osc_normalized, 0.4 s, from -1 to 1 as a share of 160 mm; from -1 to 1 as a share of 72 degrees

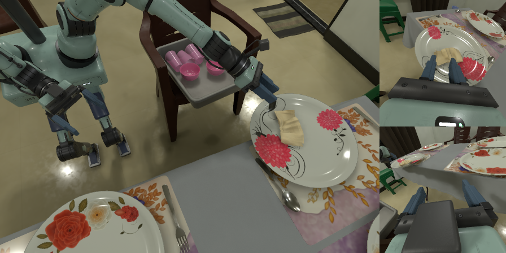R 315 130 826, 80 57 -18, 58 -82 0, 94. L 443 663 834, 64 61 -47, 71 -70 8, 33. Camera 715 265 1333, -45 21 -87, 38 92 2

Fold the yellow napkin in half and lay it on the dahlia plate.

[0.050, -0.087, -0.001, 0.007, -0.002, -0.035, -0.99, -0.016, -0.097, -0.047, 0.031, -0.018, -0.014, 0.29]
